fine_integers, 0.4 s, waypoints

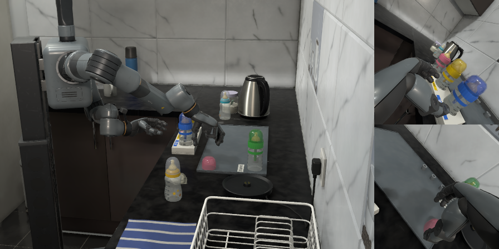R 545 -310 99, 0 1 -100, 100 -6 0, 69, tips 16 4 123, 27 89 125, 6 89 124, -13 40 66. L 403 -93 87, 90 -34 -26, -36 -93 0, 64, tips 17 -6 124, 27 -87 125, 6 -87 125, -13 -40 67. Base. Camera 138 -1927 727, 19 93 -32, 98 -20 -1
54454,-30956,9887,-22822,-21455,-161,6852,1642,398,12330,2741,8892,12458,560,8908,12441,-1310,4007,6641,40263,-9261,8718,22943,-4258,17576,6428,1693,-623,12390,2721,-8689,12493,560,-8712,12501,-1310,-4016,6674,0,0,0

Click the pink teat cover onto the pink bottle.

54670,-34037,7198,-22645,-21617,-175,6835,1596,319,12320,2746,8952,12482,560,8889,12439,-1333,4043,6589,40294,-9252,8688,22948,-4253,17577,6408,1698,-592,12399,2730,-8682,12497,560,-8779,12498,-1325,-4015,6686,0,0,-4
